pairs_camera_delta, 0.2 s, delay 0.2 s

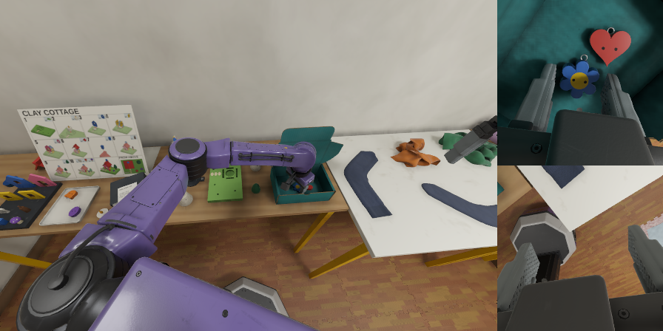R 517 -9 368, 0 65 76, 95 24 -21, 94. L 205 84 691, 17 55 82, 57 62 -54, 49. Base. Head 18 49. Camera 1405, 0 -65 -76

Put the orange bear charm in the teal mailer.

R: position x=+0 y=+0 z=+0 | L: position x=-42 y=-61 z=-72 rotation rx=-0.4 ry=-2.0 rz=-1.8 | base forward=+0 left=+0 turn_left=+0.0
